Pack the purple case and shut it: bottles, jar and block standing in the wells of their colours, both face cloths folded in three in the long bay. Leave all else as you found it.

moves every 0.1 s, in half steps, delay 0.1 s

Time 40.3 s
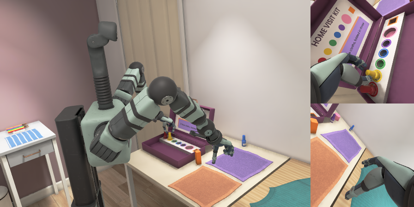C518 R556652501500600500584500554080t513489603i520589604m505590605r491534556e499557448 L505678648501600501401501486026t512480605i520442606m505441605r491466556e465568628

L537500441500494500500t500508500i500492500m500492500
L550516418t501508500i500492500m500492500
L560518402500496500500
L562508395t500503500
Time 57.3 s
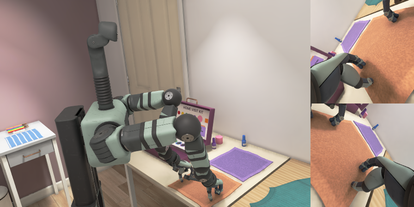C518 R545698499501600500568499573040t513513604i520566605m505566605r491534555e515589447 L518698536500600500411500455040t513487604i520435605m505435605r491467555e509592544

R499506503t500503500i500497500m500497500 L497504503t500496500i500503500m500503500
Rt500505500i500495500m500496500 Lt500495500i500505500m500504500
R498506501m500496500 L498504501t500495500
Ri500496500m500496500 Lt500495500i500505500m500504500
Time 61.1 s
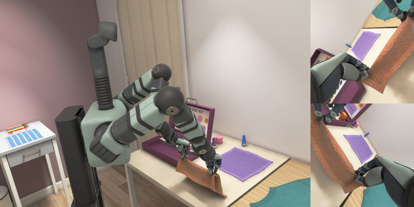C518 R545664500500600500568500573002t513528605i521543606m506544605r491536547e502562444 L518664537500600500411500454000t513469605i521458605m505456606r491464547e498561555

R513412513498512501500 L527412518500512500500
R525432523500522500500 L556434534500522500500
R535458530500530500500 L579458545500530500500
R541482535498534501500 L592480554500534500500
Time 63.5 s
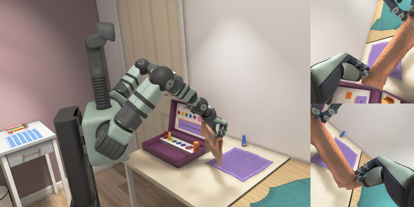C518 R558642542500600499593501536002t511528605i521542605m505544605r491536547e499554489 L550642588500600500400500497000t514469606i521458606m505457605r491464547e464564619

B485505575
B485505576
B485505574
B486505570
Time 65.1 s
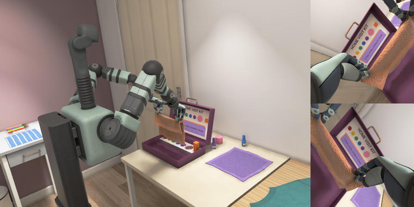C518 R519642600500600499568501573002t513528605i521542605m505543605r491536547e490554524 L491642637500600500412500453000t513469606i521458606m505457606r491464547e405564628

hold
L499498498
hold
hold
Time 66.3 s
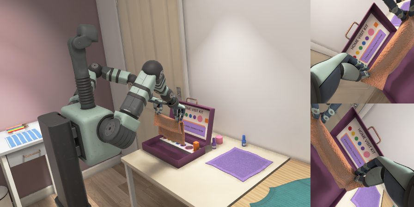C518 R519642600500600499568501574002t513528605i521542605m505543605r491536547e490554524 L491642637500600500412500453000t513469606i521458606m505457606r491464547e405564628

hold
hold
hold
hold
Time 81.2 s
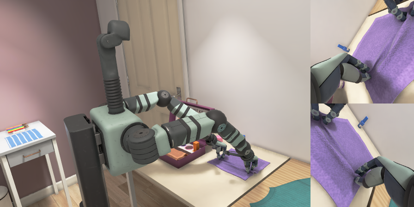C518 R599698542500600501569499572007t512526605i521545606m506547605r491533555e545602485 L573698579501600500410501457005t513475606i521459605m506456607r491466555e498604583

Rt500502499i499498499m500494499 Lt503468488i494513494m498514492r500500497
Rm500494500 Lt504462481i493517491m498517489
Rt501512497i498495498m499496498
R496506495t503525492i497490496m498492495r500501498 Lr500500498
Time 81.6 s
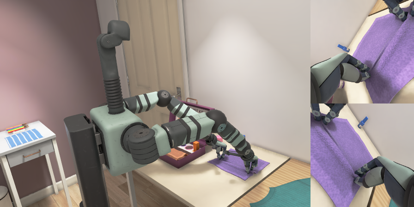C518 R599697542500600501569499572005t512524605i521542605m506543606r491533555e545602485 L573698579501600500410501457001t514472605i522459605m506458606r491466553e498603583

Rt505536485i495486493m498487491r500500497 L494504502r500500498
R498506494t505537482i494485492m499485490 Lr500500498
Rt506537482r500500498 L496506501t504465482r500499498
Rr500500498 Lr500499498
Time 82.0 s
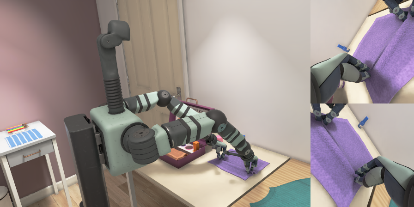C518 R599697542500600501569500572002t512527605i521541605m505543605r491534553e545602485 L573698579501600500410501457000t513471605i521458605m505458606r491466550e498603583

Rr500500498 Lr500499498
Rr500500498 Lr500499498
Rr500501498 L494506502
R499492496r500501498 L494492502r500499499
R499468496r500501498 L494468502
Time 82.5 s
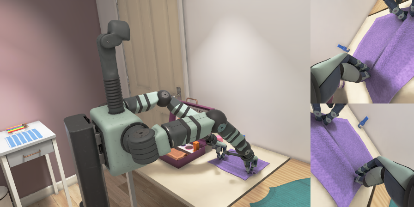C518 R599697542500600501569500572002t512528605i521542606m505543605r491534549e545602485 L573697579501600500410501457000t513471605i521458605m505458606r491464547e498603583

R499438496 L496438501
R499408496499502498500i494482491r500501499 L498408501500498500500
R496394495r500501499 L496394499
R497392497 L494392502
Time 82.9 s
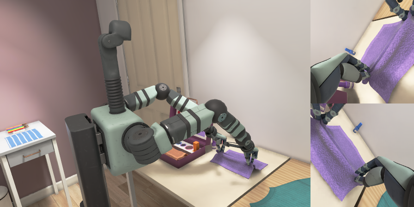C518 R599683542500600500570500571002t512528605i520543606m505543605r491535547e545591483 L573683579500600500410500456000t513471605i522458605m505459605r491464547e497594585

R499394498 L498392501
R501394497 L498396501
R497396491498504501500 L499398496500504500500e477450501
R488396483498508501500 L498396488500508500500
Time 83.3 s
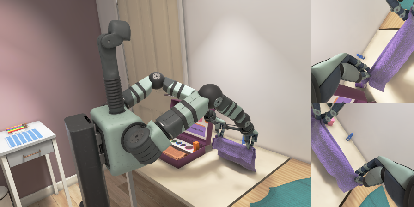C518 R599657541500600500571500571002t512528605i520543606m505543605r491536547e539571479 L573658579500600500410500457000t513471605i522458606m505459605r491464547e490576585

R469412464497518499500 L496412474501518502500
R447436442499532498500 L495438455500532500500
R433464426500542500500 L497466440500542500500
R429484420500546500500i494482491 L497482434500546500500
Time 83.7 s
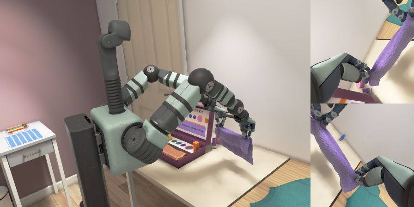C518 R591644532501600500582499558002t511528605i520543606m505543605r491536547e532558474 L572644572500600500404500473000t514471605i522458605m505459605r491464547e487569585

R429494420498546501500e463458472 L499492433500546500500
R426496419498544501500e463462477 L499496435497546499500m499515491
R426496419498544501500m498484490 L497496434497546499500
R427494421500546500500 L495494434500544500500
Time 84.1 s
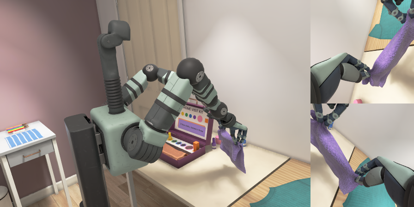C518 R576643514500600500596500527002t510528605i521541605m505544606r491536547e523547466 L572643558499600500400499507000t514471605i522458605m505460605r491464547e486568584

R434494429500542500500 L495494442500540500500
R447496444498532501500 L497496454500532500500i492518491
R466498463498520501500 L499498473500520500500
R486500484t507536482m498483490 L499500492
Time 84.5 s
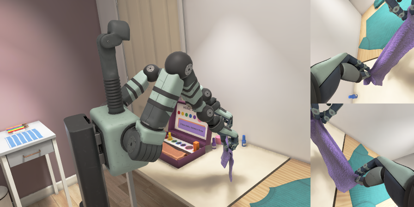C518 R563642501501600500600499500001t510528605i521541605m506544606r491536547e514541465 L572642546499600500406499534000t515471605i521458605m505461605r491464547e488568582

hold
hold
hold
hold
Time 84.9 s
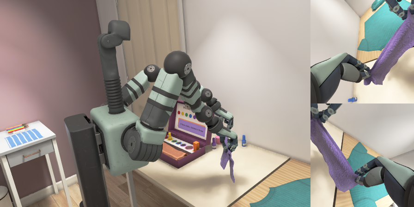C518 R563642500501600500600499498001t509528605i521541605m505544606r491536547e513540464 L572642545499600500407499536000t515471605i521458605m505461605r491464547e488568581

B500500502
B500500509
B500500520
B500500531
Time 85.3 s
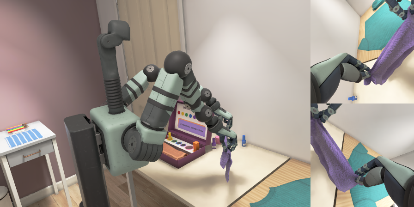C518 R563642502501600500600499500001t509528605i521541605m505544606r491536547e513540465 L571642547499600500406499534000t514471605i521458605m505461605r491464547e487568582

B501500541
B501500551
B501500560
B500501566
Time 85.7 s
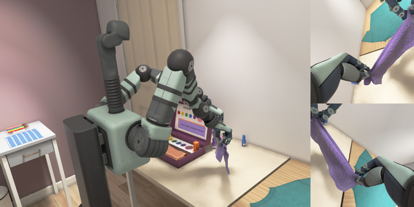C518 R561642518501600500599499514001t510528605i521541605m505544606r491536547e516540474 L563642564499600500402499521000t514471605i521458605m505461605r491464547e477568587

B500501571
R496498499500500500500 B500500576
B501500579
B501500579
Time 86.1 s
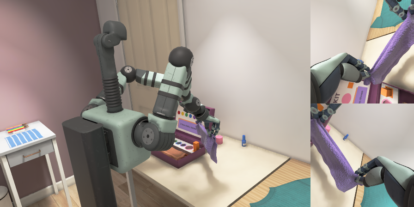C518 R552642545501600500594499534002t510528605i521541605m505544606r491536547e519540491 L545642590499600499400499499000t514471605i521458605m505461605r491464547e456568593

B501500579
R499500498 B501500577
B501501572
Lt503465482 B500501567
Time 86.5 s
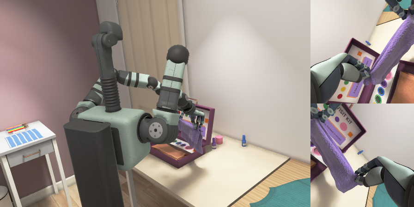C518 R536642572501600500582499557002t511528605i521541605m505544606r491536547e516540514 L517642614500600499404499474000t514471605i521458605m505461605r491464547e427568594

B500500561
B500500553
B501500543
B501500534
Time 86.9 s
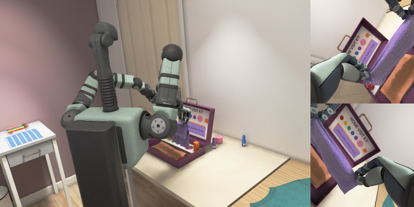C518 R523641586501600501572499569001t511528605i521541605m505544606r491536547e513540524 L498642624500600499409499460000t514471605i521458605m505461605r491464547e414568592

B500500523
B500500511
L496498501
hold
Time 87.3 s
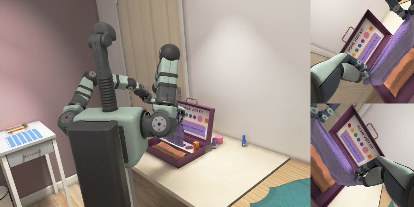C518 R518642591501600501568499573002t511528605i521541605m505544606r491536547e511540530 L490642628500600499411499454000t514471605i521458605m505461605r491464547e407568590

hold
hold
hold
R497498499500500500500 L497498499500500500500
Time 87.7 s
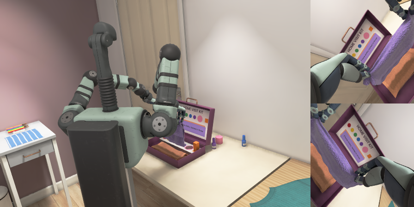C518 R518642591500600501568499573002t511528605i521541605m505544606r491536547e511540530 L491642628500600499411499454000t514471605i521458605m505461605r491464547e407568590

hold
hold
hold
hold
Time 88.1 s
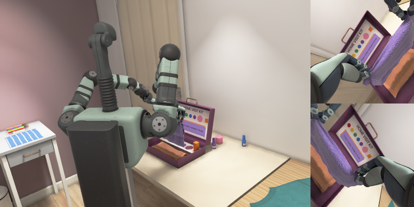C518 R518641591500600501569499573001t511528605i521541605m505544606r491536547e511540530 L491642627500600499411499455000t514471605i521458605m505461605r491464547e408568590

hold
hold
hold
hold
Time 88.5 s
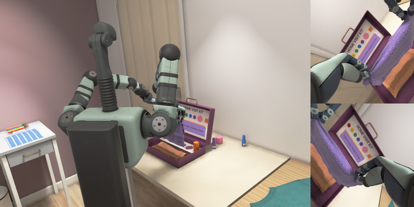C518 R518641591500600501569499573001t511528605i521541605m505544606r491536547e511540530 L491642627500600499411499455000t514471605i521458605m505461605r491464547e407568590

hold
hold
hold
R500502500 L497502503
R500512513 L498512513
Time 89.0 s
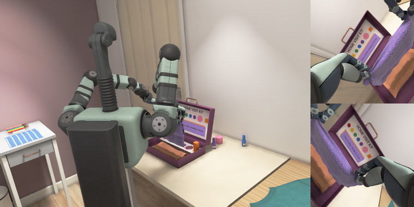C518 R518641591500600501569499573001t511528605i521541605m505544606r491536547e511540530 L491642627500600499411499455000t514471605i521458605m505461605r491464547e407568590

R500526525500498500500 L498524526502498499500
R501536534 L497536535
R501542534498498501500 L497540535502498499500
R494546521 L492544522
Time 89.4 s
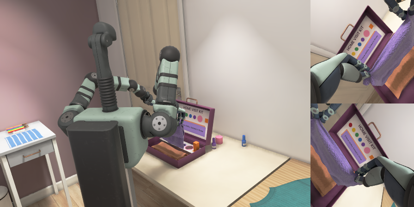C518 R518647596500600501568499573001t511528605i521541605m505544606r491536547e511545539 L491648633500600499411500455000t514471605i521458605m505461605r491464547e410574592

R489548506500498500500 L487548506
R483548493 L480548492500498500500
R477546482 L473544484
R471544478 L470542479
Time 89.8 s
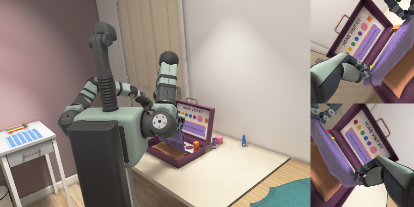C518 R516658597500600500568500574001t511528605i521541605m505544606r491536547e508551546 L489658634500600500411500454000t514471605i521458605m505461605r491464547e408578594

R466540475 L466540475
R466538474 L466536475
R466538474 L466534474
R468538473 L466536474
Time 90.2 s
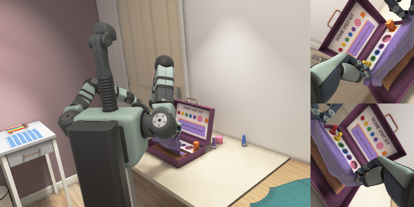C518 R510665593500600500568500574001t511528605i521541605m505544606r491536547e503555551 L483665630500600500411500454000t514471605i521458605m505461605r491464547e404579596

R468536473 L466536475
R477538480 L477540482e482526510
R490542491 L491540492
R513536508 L513534508
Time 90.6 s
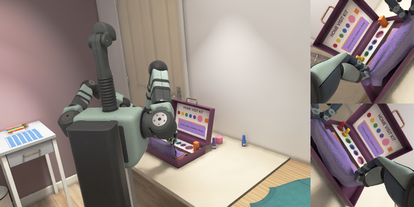C518 R504675588500600500567500574001t511528605i521541605m505544606r491536547e496563558 L477675625500600500411500454000t514471605i521458605m505461605r491464547e400584598

R533526523 L531526523
R542524526 L539524527
R543524528 L539524527
R541524526 L537524528
